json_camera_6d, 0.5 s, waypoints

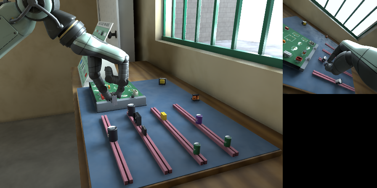R -73 -2 553, 9 93 37, 97 -16 18, 1, tips 20 41 148, 22 69 150, 8 53 78, -14 51 69. Base. Camera 291, -2 -94 -35
{"arm": {"position": [-0.073, -0.002, 0.553], "rotation": [-0.225, -0.341, 0.913, 0.970, -0.164, 0.178], "gripper": 0.001, "thumb": [0.020, 0.041, 0.148], "index": [0.022, 0.069, 0.150], "middle": [0.008, 0.053, 0.078], "ring": [-0.014, 0.051, 0.069]}, "base": [0.000, 0.000, 0.000]}

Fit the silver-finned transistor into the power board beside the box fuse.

{"arm": {"position": [-0.055, -0.056, 0.693], "rotation": [-0.215, -0.346, 0.913, 0.972, -0.167, 0.166], "gripper": 0.000, "thumb": [0.021, 0.046, 0.147], "index": [0.023, 0.063, 0.148], "middle": [0.008, 0.053, 0.078], "ring": [-0.014, 0.051, 0.069]}, "base": [0.000, 0.000, 0.000]}
